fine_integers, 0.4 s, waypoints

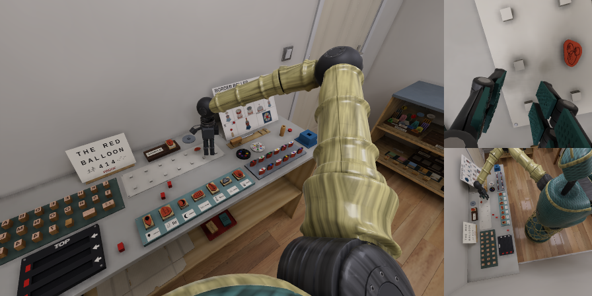R 721 -477 59, 0 0 -100, 80 -60 0, 42. Base. Head -40 40. Camera 116 -56 683, 59 -49 -65, -64 -77 0
72064,-47731,5870,-28113,-13975,67,4185,0,0,0,-6964,7005

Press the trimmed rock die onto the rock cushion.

80844,-46809,4896,-24270,-19991,21,4184,3,1,2,-6957,7006
